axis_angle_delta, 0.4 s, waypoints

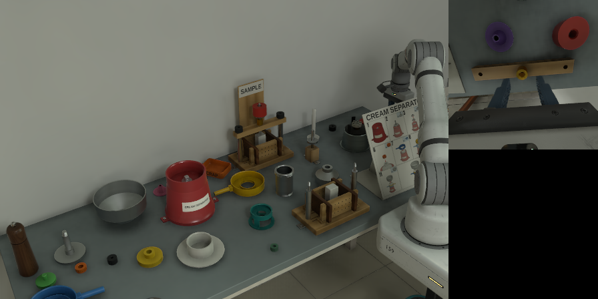R -371 -522 66, 0 1 -100, -5 -100 -1, 45. Base. Camera 1116 695 1065, -43 -74 -52, -84 53 -6

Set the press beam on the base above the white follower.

position: 0.6 0.2 -1.1; rotation: -0.44 0.49 0.76 0.1
